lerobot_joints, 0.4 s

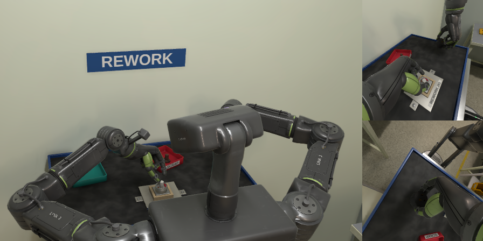R joints 107 47 -98 98 107 -95 -125, 480 -239 66, 53 -3 -85, -84 9 -53, 40, tips 16 17 124, 24 73 125, 6 71 126, -10 43 56, -22 42 51. L joints 77 36 -66 100 96 -62 28, 461 -1 85, -36 -40 -84, -74 67 0, 14, tips 15 -27 124, 15 -68 125, 6 -43 71, -10 -40 62, -22 -39 56. Torso joints 410. Base. Camera -625 340 867, 84 -31 -45, -32 -95 6
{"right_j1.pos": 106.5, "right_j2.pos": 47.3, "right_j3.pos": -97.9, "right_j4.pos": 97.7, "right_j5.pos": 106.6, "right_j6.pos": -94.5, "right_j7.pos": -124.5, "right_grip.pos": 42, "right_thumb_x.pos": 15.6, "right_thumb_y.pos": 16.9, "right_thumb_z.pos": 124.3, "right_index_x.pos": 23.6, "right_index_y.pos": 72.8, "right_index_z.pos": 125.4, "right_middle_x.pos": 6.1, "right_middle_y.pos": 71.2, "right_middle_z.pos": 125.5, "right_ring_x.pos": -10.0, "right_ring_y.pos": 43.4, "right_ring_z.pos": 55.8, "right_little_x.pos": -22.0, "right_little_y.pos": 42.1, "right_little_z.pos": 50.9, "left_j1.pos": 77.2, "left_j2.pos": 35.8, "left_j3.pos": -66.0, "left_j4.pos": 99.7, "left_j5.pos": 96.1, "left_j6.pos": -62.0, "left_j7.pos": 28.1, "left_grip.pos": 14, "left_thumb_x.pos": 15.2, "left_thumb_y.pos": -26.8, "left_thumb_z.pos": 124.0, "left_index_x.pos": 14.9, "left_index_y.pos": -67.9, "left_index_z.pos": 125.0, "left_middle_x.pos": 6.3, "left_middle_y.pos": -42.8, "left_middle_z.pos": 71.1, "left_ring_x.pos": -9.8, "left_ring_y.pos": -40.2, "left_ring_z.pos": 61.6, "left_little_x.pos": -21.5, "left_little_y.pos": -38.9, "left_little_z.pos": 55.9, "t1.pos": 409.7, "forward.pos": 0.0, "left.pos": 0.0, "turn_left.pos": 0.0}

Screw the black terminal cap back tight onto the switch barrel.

{"right_j1.pos": 106.5, "right_j2.pos": 47.3, "right_j3.pos": -97.9, "right_j4.pos": 97.7, "right_j5.pos": 106.6, "right_j6.pos": -94.5, "right_j7.pos": -124.6, "right_grip.pos": 26, "right_thumb_x.pos": 17.1, "right_thumb_y.pos": 41.1, "right_thumb_z.pos": 119.1, "right_index_x.pos": 21.4, "right_index_y.pos": 58.6, "right_index_z.pos": 122.3, "right_middle_x.pos": 6.0, "right_middle_y.pos": 61.7, "right_middle_z.pos": 122.9, "right_ring_x.pos": -10.1, "right_ring_y.pos": 43.7, "right_ring_z.pos": 55.6, "right_little_x.pos": -21.7, "right_little_y.pos": 42.1, "right_little_z.pos": 51.1, "left_j1.pos": 78.1, "left_j2.pos": 36.2, "left_j3.pos": -65.3, "left_j4.pos": 100.2, "left_j5.pos": 96.9, "left_j6.pos": -63.1, "left_j7.pos": 28.7, "left_grip.pos": 15, "left_thumb_x.pos": 15.3, "left_thumb_y.pos": -26.4, "left_thumb_z.pos": 124.0, "left_index_x.pos": 15.6, "left_index_y.pos": -67.6, "left_index_z.pos": 124.6, "left_middle_x.pos": 6.3, "left_middle_y.pos": -42.8, "left_middle_z.pos": 73.1, "left_ring_x.pos": -9.8, "left_ring_y.pos": -41.2, "left_ring_z.pos": 65.6, "left_little_x.pos": -20.7, "left_little_y.pos": -38.9, "left_little_z.pos": 59.3, "t1.pos": 409.7, "forward.pos": 0.0, "left.pos": 0.0, "turn_left.pos": 0.0}
